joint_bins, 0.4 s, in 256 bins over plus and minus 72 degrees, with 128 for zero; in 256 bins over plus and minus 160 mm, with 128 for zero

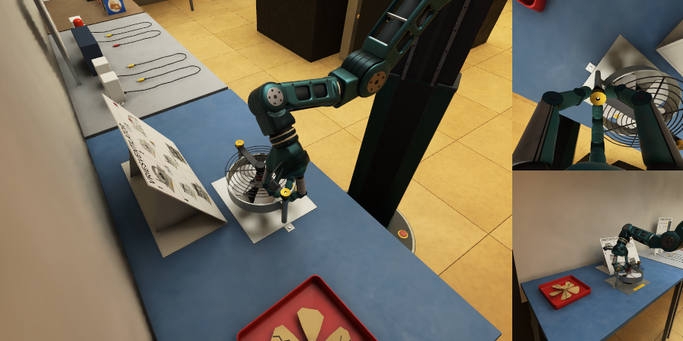R joints 31 33 68 41 -105 90, 518 -178 133, 0 0 -100, -36 -93 0, 24, tips 0 -20 153, 18 11 153, -17 10 153. Torso joints 841. Base. Camera 958 26 717, -58 -38 -72, -52 86 -4

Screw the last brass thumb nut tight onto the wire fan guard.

123 111 157 103 168 205 8 128 135 124 117 121 122 139 122 122 128 128 128 128
